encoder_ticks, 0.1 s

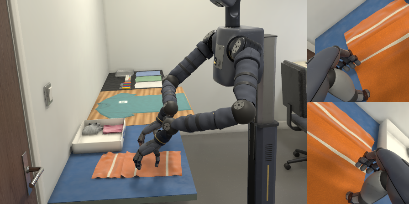R joints 50 7 -91 85 12 -85 98, 491 44 52, 2 0 -100, 98 -20 2, 58, tips 15 10 124, 21 84 125, 4 83 126, -13 84 122, -28 86 109. L joints 28 51 -55 95 38 -39 37, 531 242 51, -1 -14 -99, -98 20 -2, 58, tips 15 -10 124, 21 -83 126, 4 -83 125, -13 -84 122, -27 -86 109. Torso joints 817. Base. Camera 700 1752 748, -13 -96 -26, -99 15 -6
2615,2132,1009,3020,2187,1080,3161,58,15,10,124,21,84,125,4,83,126,-13,84,122,-28,86,109,2365,2624,1426,3127,2478,1601,2464,58,15,-10,124,21,-83,126,4,-83,125,-13,-84,122,-27,-86,109,817,0,0,2048

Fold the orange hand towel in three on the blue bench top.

2610,2130,1007,3009,2183,1090,3162,58,15,11,124,21,84,125,4,83,126,-13,83,122,-28,86,109,2362,2618,1424,3115,2477,1609,2459,58,15,-10,124,21,-84,126,4,-83,125,-13,-84,122,-27,-86,109,817,0,0,2048
